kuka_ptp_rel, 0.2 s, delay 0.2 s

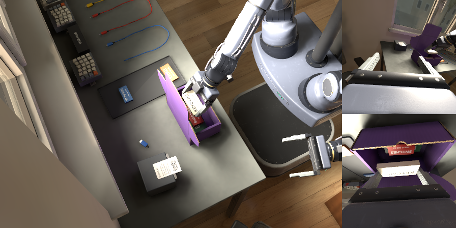R joints -51 42 -31 103 -34 22 55, 537 -29 115, 54 -1 -84, 0 100 -1, 99. L joints 71 16 3 140 89 77 14, 354 329 164, 93 -35 -7, -34 -93 14, 110. Torso joints 431. Base. Camera 855 556 1431, -16 -40 -90, -89 45 -4

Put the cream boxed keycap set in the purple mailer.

R: GRIP(95.7)
